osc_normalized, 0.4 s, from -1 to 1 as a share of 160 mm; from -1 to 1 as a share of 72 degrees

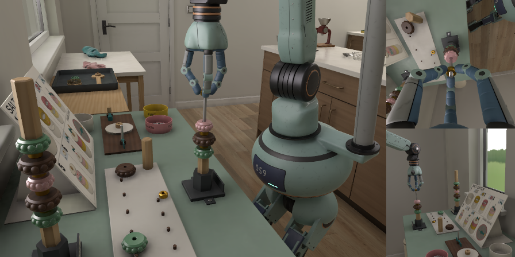R 357 79 267, 0 0 -100, -55 84 0, 17, tips 0 -16 146, 16 9 146, -13 8 146. Camera 765 679 460, -49 -79 -37, -85 53 1

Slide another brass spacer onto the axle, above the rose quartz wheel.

[0.000, 0.000, -0.245, 0.000, 0.000, 0.000, 0.97, 0.000, 0.000, 0.000, 0.000, 0.000, 0.000, 0.000, 0.000, 0.000]
